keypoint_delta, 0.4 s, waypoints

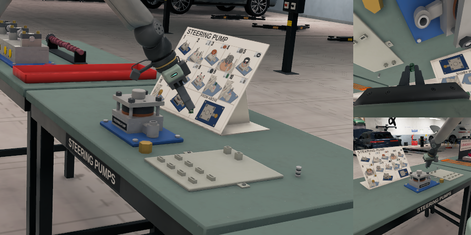R 60 353 1508, 53 84 10, -18 0 98, 12. Base. Camera 460, 2 25 97, 100 -7 0

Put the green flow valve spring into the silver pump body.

R413509505497500525497500500 B500500500
